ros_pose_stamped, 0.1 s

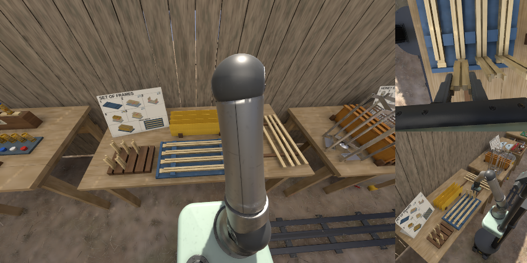R 410 -110 132, 0 0 -100, 100 0 0, 28. Base. Camera 10 145 762, 64 -4 -77, -6 -100 0
pose: {position: {x: 0.4104, y: -0.1096, z: 0.1320}, orientation: {x: -0.707, y: -0.708, z: 0.001, w: 0.001}}
gripper: {position: 0.0284}
base: {forward: 0.0000, left: 0.0000, turn_left: 0.000}

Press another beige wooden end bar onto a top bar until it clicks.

pose: {position: {x: 0.4107, y: -0.1087, z: 0.1281}, orientation: {x: -0.706, y: -0.708, z: -0.001, w: -0.001}}
gripper: {position: 0.0014}
base: {forward: 0.0000, left: -0.0001, turn_left: 0.000}
